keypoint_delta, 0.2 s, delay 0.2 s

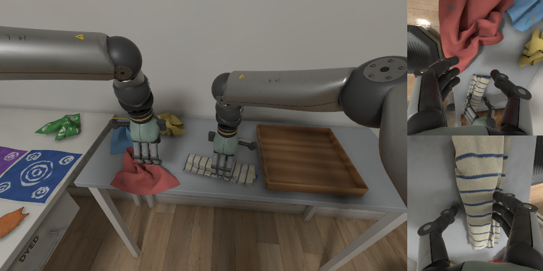R 72 532 460, 0 100 -1, -29 -1 -96, 65, tips 0 -42 145, 23 41 147, 0 41 146, -23 40 147. L -151 433 434, 1 98 18, 9 -18 98, 59, tips 0 39 145, 23 -37 147, 0 -37 146, -23 -38 147. Base. Camera 550, 0 66 76, 100 0 0

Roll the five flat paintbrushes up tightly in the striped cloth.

R500502500502499504499499495t500500500i500500500m500500501r500501500 L500500500500500505500501496t500500500i500500500m500500500r500500500
